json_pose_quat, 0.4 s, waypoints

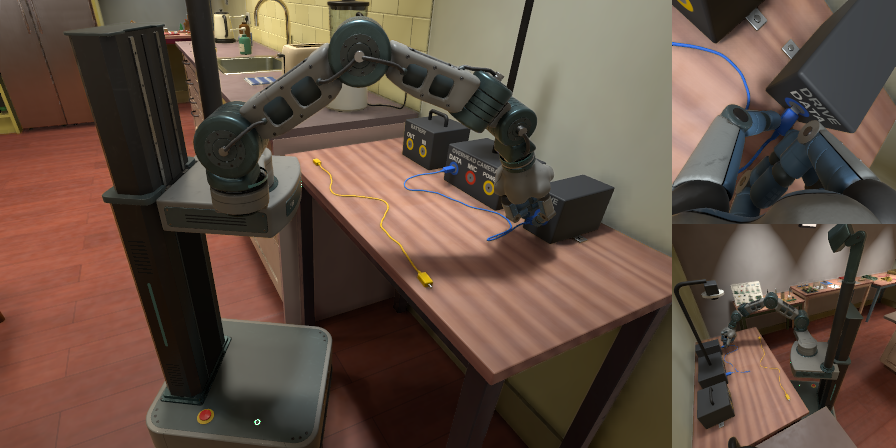R 704 -40 62, 45 27 -85, 52 -86 0, 12, tips 0 -18 158, -23 0 94, 0 13 158, 16 0 122. Base. Camera 360 -829 482, -9 86 -51, 99 11 1
{"arm": {"position": [0.704, -0.040, 0.062], "rotation": [0.071, -0.927, -0.259, -0.261], "gripper": 0.012, "thumb": [0.000, -0.018, 0.158], "index": [-0.023, 0.000, 0.094], "middle": [0.000, 0.013, 0.158], "ring": [0.016, 0.000, 0.122]}, "base": [0.000, 0.000, 0.000]}

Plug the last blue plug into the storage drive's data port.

{"arm": {"position": [0.707, -0.036, 0.063], "rotation": [0.071, -0.926, -0.260, -0.264], "gripper": 0.000, "thumb": [0.000, -0.012, 0.156], "index": [-0.023, 0.000, 0.099], "middle": [0.000, 0.003, 0.154], "ring": [0.024, 0.000, 0.108]}}
